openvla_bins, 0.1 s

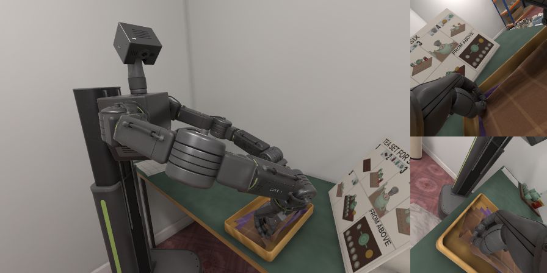R 187 299 572, 16 97 17, -64 -3 77, 0, tips 16 36 102, 19 46 104, 5 34 103, -9 36 47, -18 35 43. L 338 258 688, 15 97 16, -64 -3 77, 0, tips 15 -34 103, 20 -45 104, 5 -37 104, -8 -36 47, -18 -35 43. Base. Camera 483, -6 -96 -27

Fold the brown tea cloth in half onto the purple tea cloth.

128 128 128 128 128 128 0 128 128 128 128 128 128 128 128 128 128 128 128 128 128 128 128 128 128 128 128 128 0 128 128 128 128 128 128 128 128 128 128 128 128 128 128 128 128 128 128
